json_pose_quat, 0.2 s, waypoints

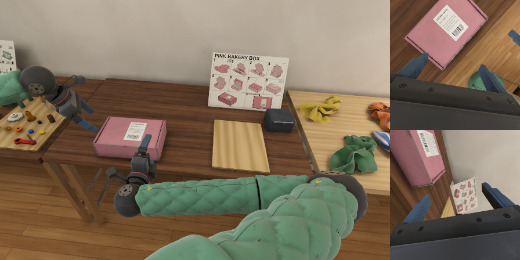R 613 -146 956, 99 1 -13, 13 0 99, 110. L 699 88 1005, 24 -41 -88, -86 -51 0, 110. Base. Camera 128 -333 1528, 73 4 -68, 9 -100 3
{"right": {"position": [0.613, -0.146, 0.956], "rotation": [0.462, 0.530, 0.535, 0.469], "gripper": 0.110}, "left": {"position": [0.699, 0.088, 1.005], "rotation": [0.120, 0.843, -0.480, 0.211], "gripper": 0.110}, "base": [0.000, 0.000, 0.000]}

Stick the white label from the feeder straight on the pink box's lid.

{"done": true}
